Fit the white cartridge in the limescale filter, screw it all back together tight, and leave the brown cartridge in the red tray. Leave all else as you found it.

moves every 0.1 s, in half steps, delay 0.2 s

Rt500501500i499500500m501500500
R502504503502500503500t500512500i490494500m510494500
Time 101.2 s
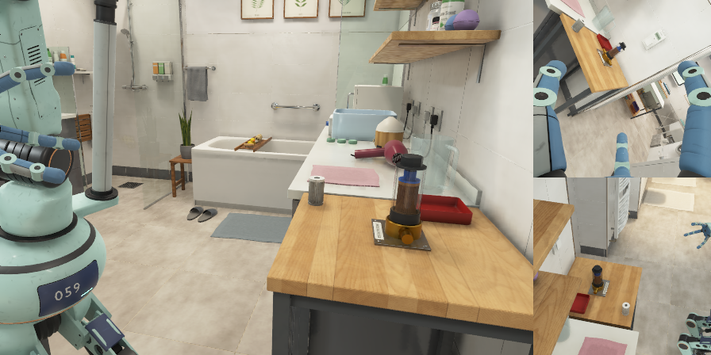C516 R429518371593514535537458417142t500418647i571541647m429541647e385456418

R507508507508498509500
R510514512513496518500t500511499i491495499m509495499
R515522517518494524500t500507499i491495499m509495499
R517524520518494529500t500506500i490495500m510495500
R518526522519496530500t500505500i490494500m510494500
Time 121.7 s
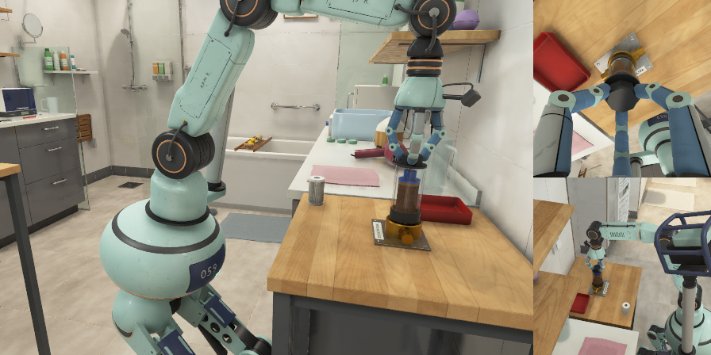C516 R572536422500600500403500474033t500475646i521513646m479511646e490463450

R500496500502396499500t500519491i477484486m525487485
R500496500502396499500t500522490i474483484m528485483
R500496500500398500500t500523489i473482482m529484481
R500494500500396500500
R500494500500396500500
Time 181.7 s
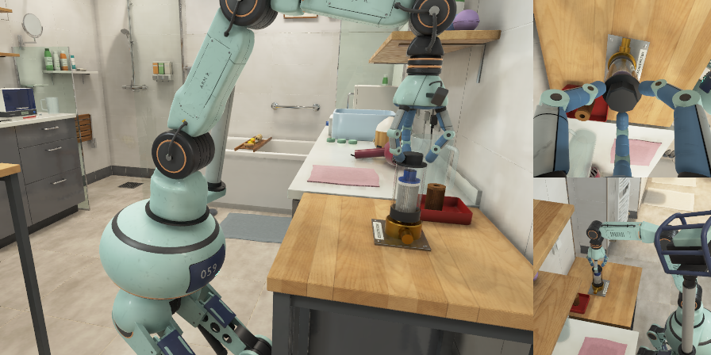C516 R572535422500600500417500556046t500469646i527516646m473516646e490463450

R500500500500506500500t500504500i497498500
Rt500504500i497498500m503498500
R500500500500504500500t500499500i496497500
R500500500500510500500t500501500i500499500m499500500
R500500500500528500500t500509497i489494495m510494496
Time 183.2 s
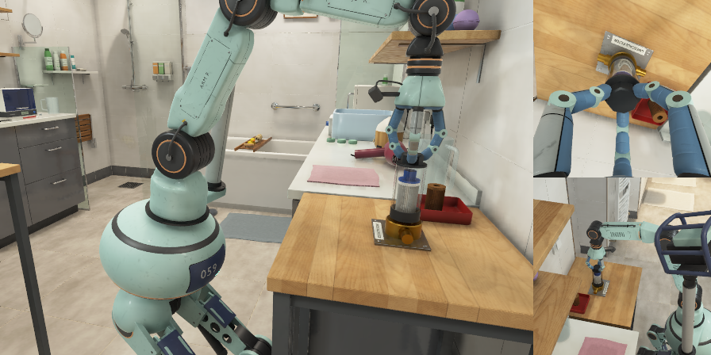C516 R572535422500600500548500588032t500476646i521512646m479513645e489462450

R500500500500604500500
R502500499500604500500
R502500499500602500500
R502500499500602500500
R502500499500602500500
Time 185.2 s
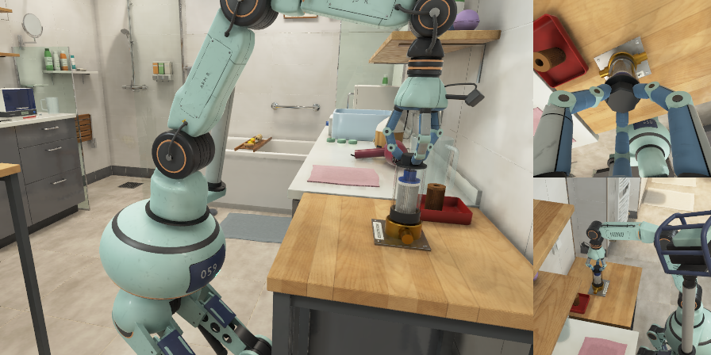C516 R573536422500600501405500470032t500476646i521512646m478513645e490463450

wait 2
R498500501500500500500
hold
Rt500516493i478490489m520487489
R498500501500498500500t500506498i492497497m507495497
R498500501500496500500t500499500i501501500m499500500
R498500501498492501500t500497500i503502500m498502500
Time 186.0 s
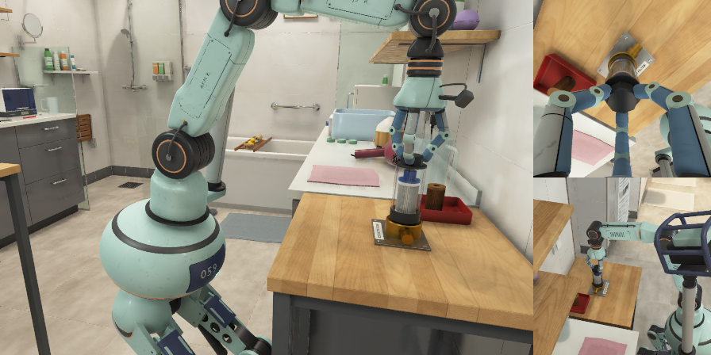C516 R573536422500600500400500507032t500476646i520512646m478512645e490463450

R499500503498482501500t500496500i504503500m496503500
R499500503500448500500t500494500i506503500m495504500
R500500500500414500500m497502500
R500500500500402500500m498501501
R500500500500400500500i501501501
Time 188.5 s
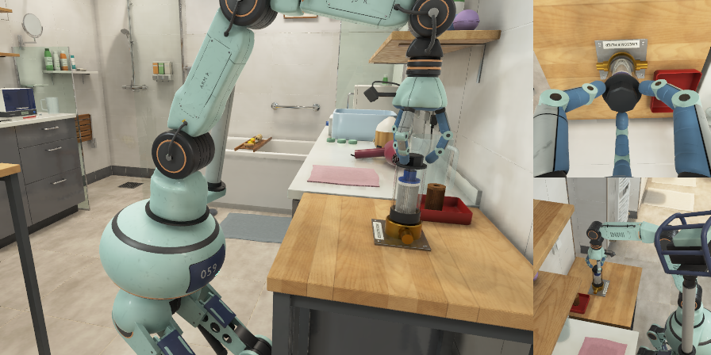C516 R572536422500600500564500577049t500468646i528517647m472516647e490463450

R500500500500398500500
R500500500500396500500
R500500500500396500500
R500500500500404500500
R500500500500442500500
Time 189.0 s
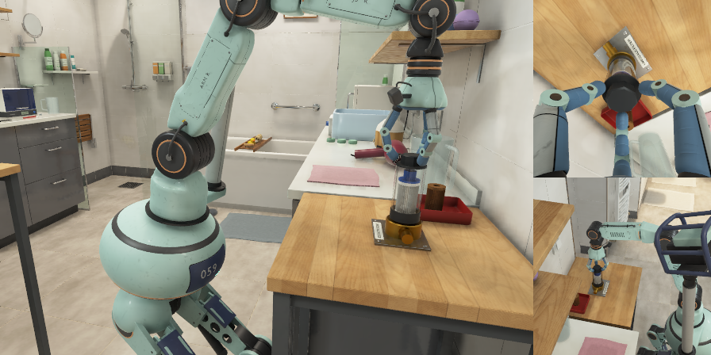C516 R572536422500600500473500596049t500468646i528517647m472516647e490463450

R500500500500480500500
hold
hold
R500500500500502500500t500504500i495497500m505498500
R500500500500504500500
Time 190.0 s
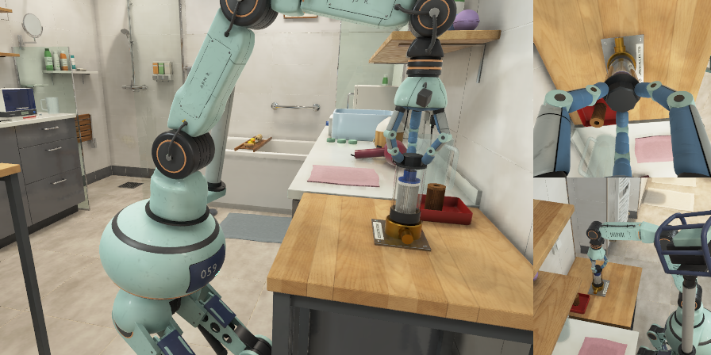C516 R572536422500600500435500576038t500472647i523514647m477513647e490463450

R500502500500510500500t500524488i469482480m530482481
R500502500500528500500t500537475i456475460m543474461
R500500500500550500500t500540472i454474454m545473455
R500500500500576500500i454474455m544473456
R498500501500596500500i455474456
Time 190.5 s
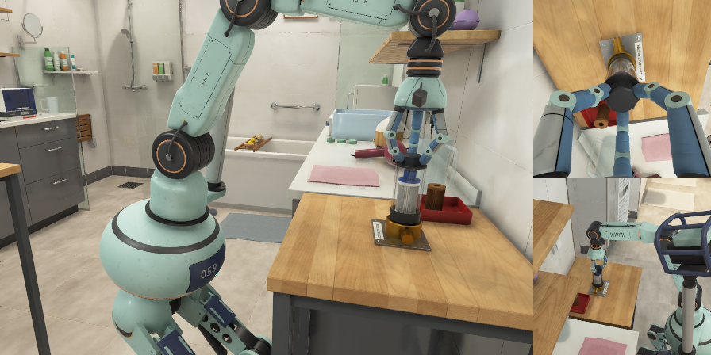C516 R572536422500600500444500583032t500476646i521512646m480513646e490463450

R498500501500602500500t500538474
R500500500500604500500
R500498500500604500500
R500500500500604500500
R498500501500604500500
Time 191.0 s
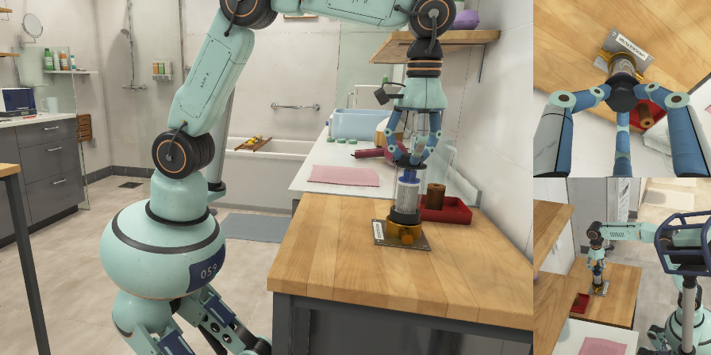C516 R572536422500600500527500596031t500476646i520512646m480513646e490463450

R498500501500606500500
R500500500500606500500
R500500500500606500500
R500500500500606500500
R500500500501604502500
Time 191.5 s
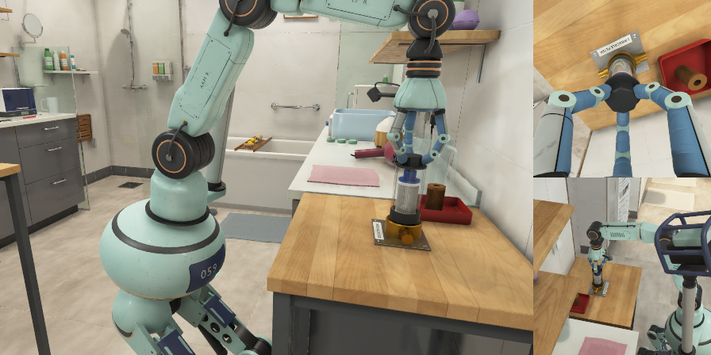C516 R572536422501600500595500530031t500477646i520513646m480513646e489462450

R500500500501604502500
R500500500500606500500
R498500501500604500500
R498500501500604500500
R500500500500606500500
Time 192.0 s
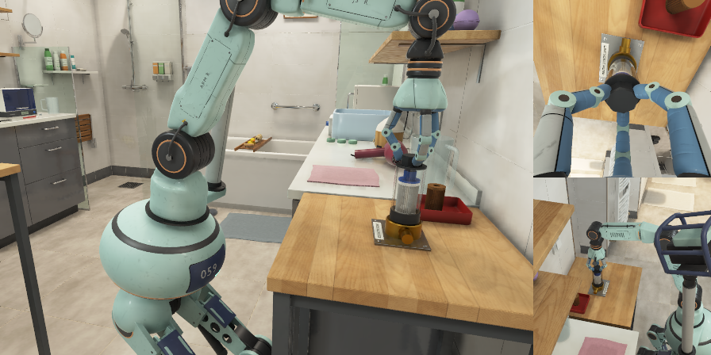C516 R573536422500600500577500436031t500477646i520512646m480513646e490463450

R500500500500602500500
R500500500501588502500
R498498501501572502500
R498498501500560500500
R498500501500548500500
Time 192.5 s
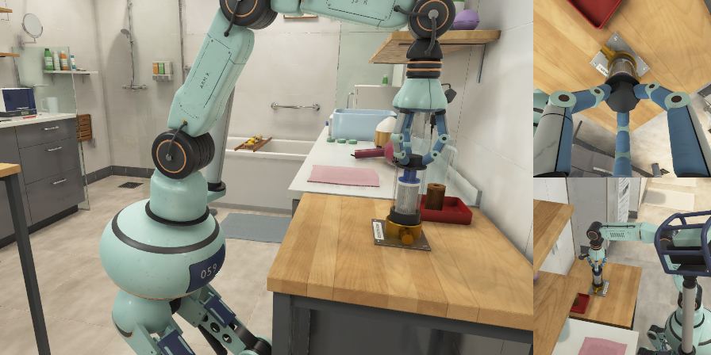C516 R573536422500600500494500400031t500477646i520512646m480513646e490463450

R500500500500540500500
R500498500500534500500i454475456m542471457
R500498500500530500500
R500500500500530500500
R500500500500530500500
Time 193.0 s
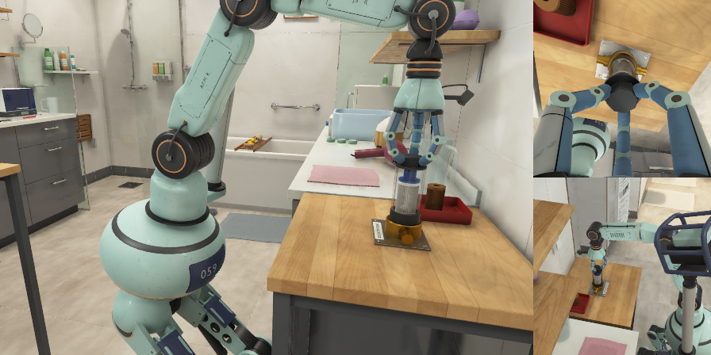C516 R572536422500600500451500413031t500476646i521511646m481514646e490463450

R500500500500528500500
R500500500500522500500
R500498500501514502500i452477456m541469458
R500498500501512502500
R502500499500512500500
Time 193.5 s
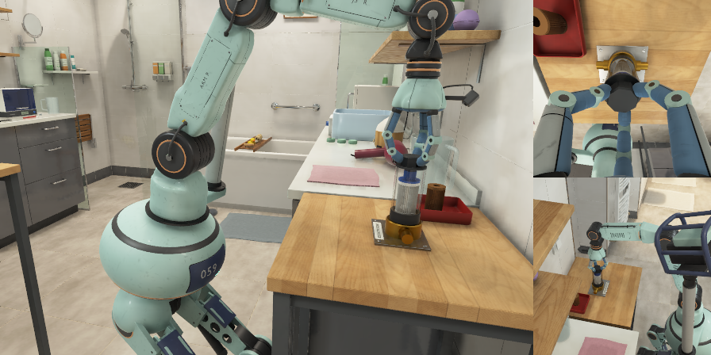C516 R572537422500600500432500427031t500476646i522510646m482515645e489462450

R502500499500512500500i450479456m538467458
R501500497500512500500
R502500499500498500500
Ri449481456m536465459
hold
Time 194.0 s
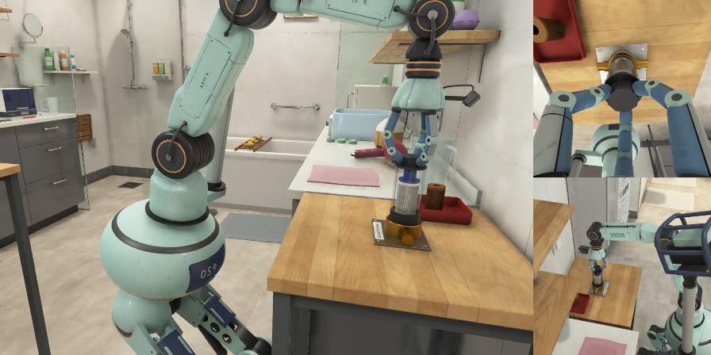C516 R572537422500600500426500433032t500476646i524509646m484516645e489462450

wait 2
Rt501527485i460483473m530473474
R502498499t500507498i489496497m507493497
Rt500499500i501501500m499501500
R502492499t500497500i502502500m497502500
R502476499t500494500i505504500m493503500
R498454501499502498500t500480500i516512500m480507500
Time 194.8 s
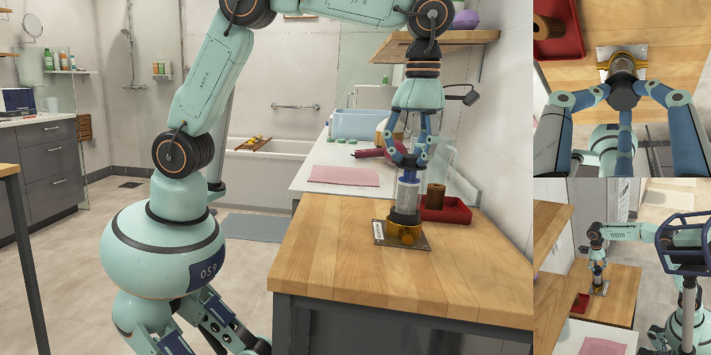C516 R572536422500600499428500431035t500475646i525510647m482516646e489462450

R489438505495502489500t500479500i516512500m477508500
R481432507493502478500t500485500m483505500
R475440509491504470500m492502500
R475456509491504470500
R480470506492502476500
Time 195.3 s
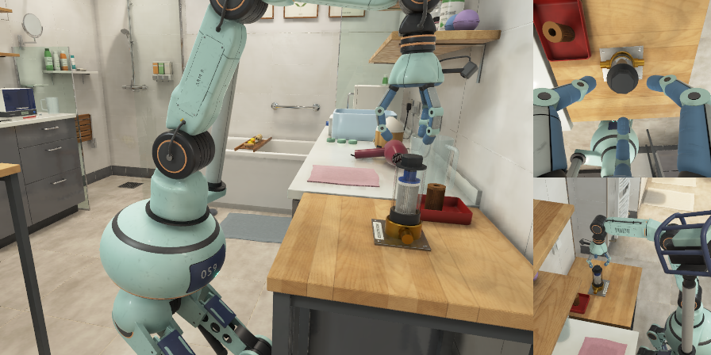C516 R571523423509600497427504432076t500453646i540522647m461524646e482458453

R486482504495502484500i500501500
R494492501497502492500
hold
hold
hold
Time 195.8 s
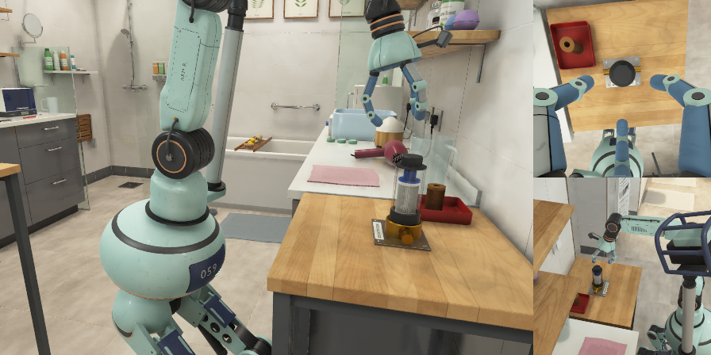C516 R567515424527596490427514433080t500452646i542524647m459524647e466453458

hold
hold
hold
hold
hold
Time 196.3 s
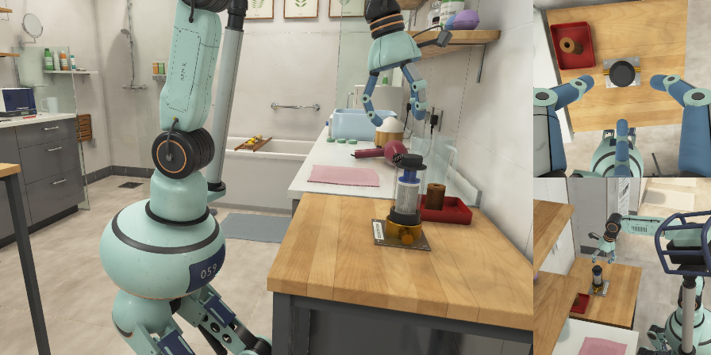C516 R567515424527596490427514433080t500452646i541524647m459524647e466453458

hold
hold
hold
hold
hold
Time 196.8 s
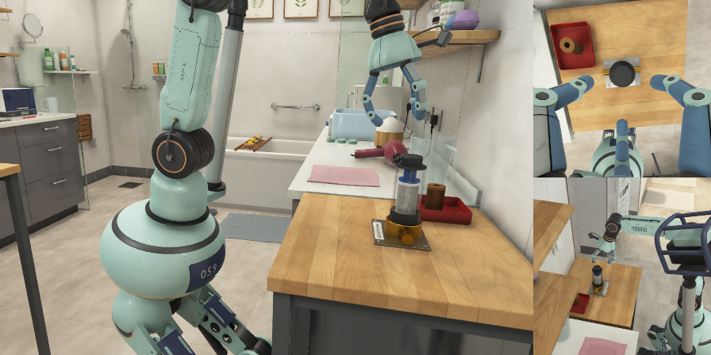C516 R567515424527596490427514433080t500452646i541524647m459524647e466453458

done
